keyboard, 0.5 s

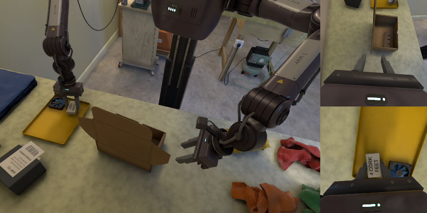R -329 712 601, 1 98 -21, -100 0 -6, 37. L 134 518 287, -54 82 20, 35 0 94, 45. Base. Camera 741, 9 74 67, 99 -12 0

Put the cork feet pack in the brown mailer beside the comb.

R> d83 r69 s32 e8 x1
